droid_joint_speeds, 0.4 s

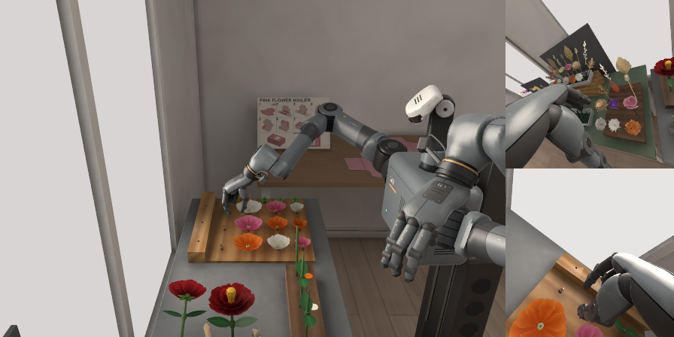R joints 89 79 -92 119 61 -59 75, 614 -205 163, -1 0 -100, 100 -7 0, 15, tips 16 25 124, 25 68 125, 6 43 74, -13 40 66. L joints 106 135 -58 103 -84 107 -155, 299 478 472, 1 0 -100, -82 -58 -1, 96, tips 17 13 122, 29 -106 123, 6 -107 125, -18 -107 121. Torso joints 583. Base. Camera 594 1067 910, -3 -91 -42, -100 4 -1

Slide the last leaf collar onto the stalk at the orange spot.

[-0.23, 0.23, -0.08, -0.33, 0.07, 0.48, -0.52, 0.85, 0.000, 0.000, 0.000, 0.000, 0.000, 0.000, 0.000, 0.000, 0.000, 0.000, 0.000, 0.000, 0.00, 0.00, 0.00, 0.00, 0.00, 0.00, 0.00, 0.00, 0.000, 0.000, 0.000, 0.000, 0.000, 0.000, 0.000, 0.000, 0.000, 0.000, 0.000, 0.000, 0.001, 0.000, 0.000, 0.000]
